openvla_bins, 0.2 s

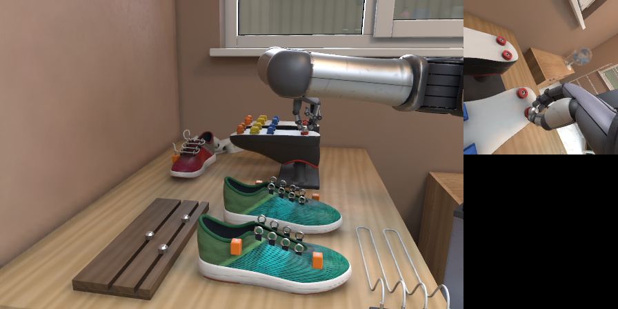R 202 -78 1055, 0 96 27, 98 -6 21, 11, tips 13 27 105, 20 51 105, 5 51 105, -9 36 47. Base. Camera 382, 0 -96 -27

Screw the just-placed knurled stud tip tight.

128 128 128 128 128 128 0 127 126 129 128 129 129 128 130 129 128 128 128 128 128 128
